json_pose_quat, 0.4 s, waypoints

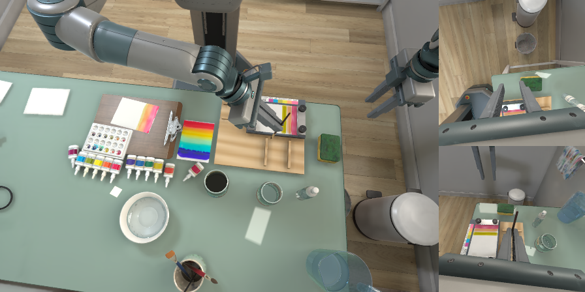R 597 267 201, 7 68 -73, 99 -11 -1, 5. L 496 543 178, 0 0 -100, 100 4 0, 40. Base. Camera 863 145 770, -31 -5 -95, -12 99 -1
{"right": {"position": [0.597, 0.267, 0.201], "rotation": [0.246, -0.696, -0.619, -0.270], "gripper": 0.005}, "left": {"position": [0.496, 0.543, 0.178], "rotation": [0.001, 0.694, 0.719, -0.001], "gripper": 0.040}, "base": [0.000, 0.000, 0.000]}

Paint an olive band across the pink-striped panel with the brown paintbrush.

{"right": {"position": [0.698, 0.173, 0.232], "rotation": [0.197, -0.763, -0.552, -0.272], "gripper": 0.000}}
